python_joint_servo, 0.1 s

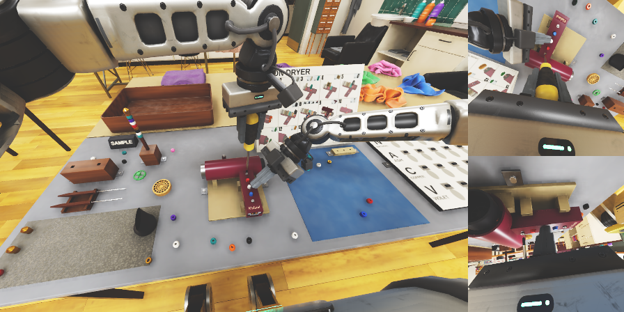R joints 93 56 -117 112 -49 44 103, 356 -106 74, -18 68 -71, -97 -25 0, 0. L joints 106 -1 -92 80 -74 91 -87, 401 -86 217, 0 0 -100, -21 98 0, 29. Torso joints 384. Base. Head -8 47. Camera 119 -11 455, 68 -9 -73, -13 -99 0
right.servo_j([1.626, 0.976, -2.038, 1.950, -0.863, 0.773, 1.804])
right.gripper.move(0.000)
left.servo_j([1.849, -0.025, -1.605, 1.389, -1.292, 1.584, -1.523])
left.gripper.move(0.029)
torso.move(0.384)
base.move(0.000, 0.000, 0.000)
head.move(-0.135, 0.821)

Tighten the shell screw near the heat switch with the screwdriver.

right.servo_j([1.621, 0.970, -2.041, 1.948, -0.866, 0.768, 1.804])
left.servo_j([1.893, -0.024, -1.658, 1.394, -1.237, 1.541, -1.003])
left.gripper.move(0.020)
